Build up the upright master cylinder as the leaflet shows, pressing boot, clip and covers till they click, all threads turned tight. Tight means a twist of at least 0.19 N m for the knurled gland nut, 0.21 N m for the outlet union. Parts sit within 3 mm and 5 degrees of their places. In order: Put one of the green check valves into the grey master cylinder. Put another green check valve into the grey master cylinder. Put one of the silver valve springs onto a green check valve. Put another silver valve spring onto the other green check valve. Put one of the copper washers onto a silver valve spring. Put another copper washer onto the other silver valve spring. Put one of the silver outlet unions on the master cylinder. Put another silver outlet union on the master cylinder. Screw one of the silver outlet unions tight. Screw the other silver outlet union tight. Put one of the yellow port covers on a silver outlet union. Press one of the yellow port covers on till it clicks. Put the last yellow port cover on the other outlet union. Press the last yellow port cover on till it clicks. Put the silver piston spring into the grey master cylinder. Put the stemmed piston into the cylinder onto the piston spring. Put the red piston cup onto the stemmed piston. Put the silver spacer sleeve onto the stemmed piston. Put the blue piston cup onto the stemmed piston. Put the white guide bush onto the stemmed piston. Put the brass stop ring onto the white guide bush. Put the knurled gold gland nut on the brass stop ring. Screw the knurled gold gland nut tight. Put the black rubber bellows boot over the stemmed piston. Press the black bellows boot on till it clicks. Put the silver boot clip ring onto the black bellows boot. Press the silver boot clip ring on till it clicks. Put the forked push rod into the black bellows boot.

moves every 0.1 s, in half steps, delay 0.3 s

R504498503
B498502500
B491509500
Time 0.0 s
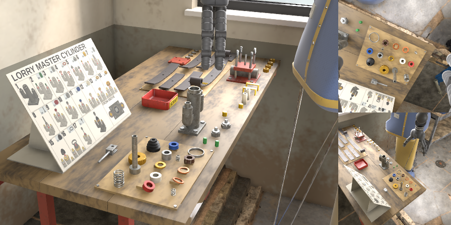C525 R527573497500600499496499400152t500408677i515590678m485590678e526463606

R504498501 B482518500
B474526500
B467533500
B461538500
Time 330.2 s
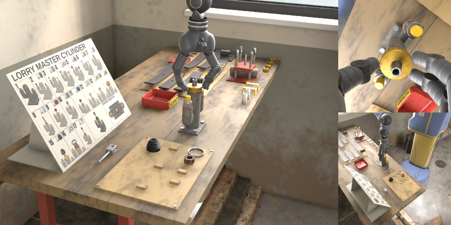C525 R524620566500600499402500482048t500464677i515535678m485534678e577506655

R500498498500404498500
R500498498500404500500e501482492
R500498498500402500500
R500494498500402498500e502482490
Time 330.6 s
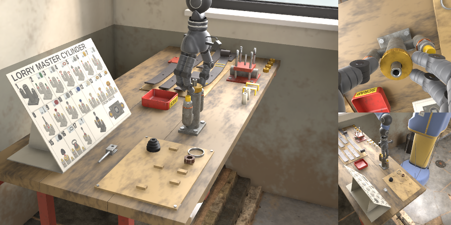C525 R524620566500600500436500423049t500463677i515535678m485535678e577502654

R500496498500400498500
R501496496498400498500e504478490
R503498496500400498500
R500496498500400500500
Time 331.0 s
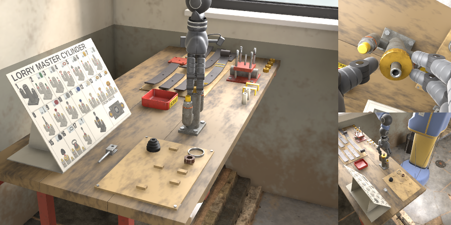C525 R523620566500600500503500400050t500463677i515535678m485535678e577497651

R501496496500400500500e502482490
R500498498500400500500
R501498496500400498500e502478486
R503496496500400498500
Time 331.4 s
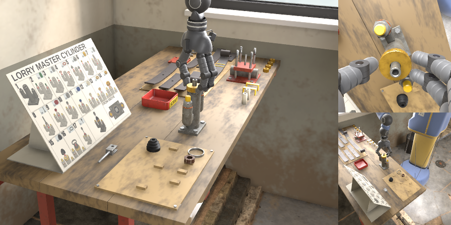C525 R523620566500600500570500429050t500463677i515535678m485535678e578493649

R503496496500400498500e502478486
R502496498500400500500
R501496496498400500500e504478488
R502498498498400498500
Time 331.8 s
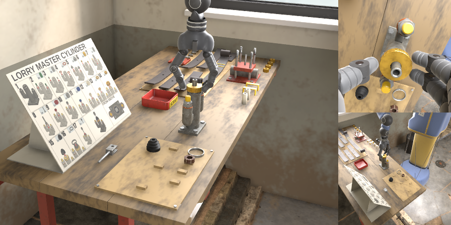C525 R523620565500600500600500495050t500463677i515535678m485535678e578487646

R503496496500400498500
R505496497500400500500e503478482
R505496497500400500500
R502496498500400500500e505476483
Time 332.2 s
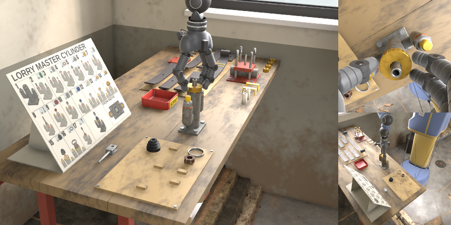C525 R523620565500600500577500564050t500463677i515535678m485535678e579482643

R502498498500400498500
R502498498500400498500
R502496498500400498500e505476479
R504496499500400498500
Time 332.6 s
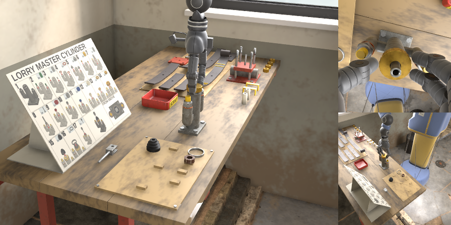C525 R523620565500600500514500599050t500463677i515535678m485535678e580476639

R504496499500398498500
R502496498500408500500e503480480
R502498498500446500500
R502498498500482500500
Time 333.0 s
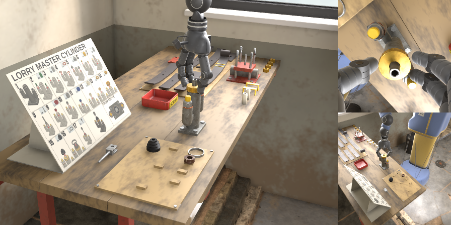C525 R524620565500600500443500582050t500463677i515535678m485535678e582470634

hold
hold
R500496498500504500500t500505500i500495500m500495500
R500496498500508500500e493520517
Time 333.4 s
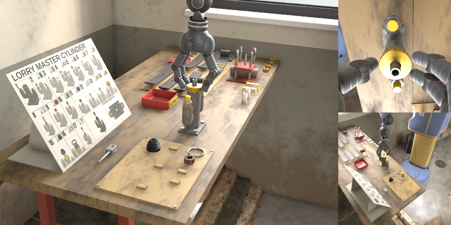C525 R524620565500600500414500551050t500463677i515535678m485535678e582467631

R503496496500514500500t500501500i500495500m500495500e492530527
R502498498500520500500i500495500m500495500e491536529
R502498498500532500500t500503499i500498499m500498499e489550541
R503498496500544500500t500509498i500496499m500496499e485572554
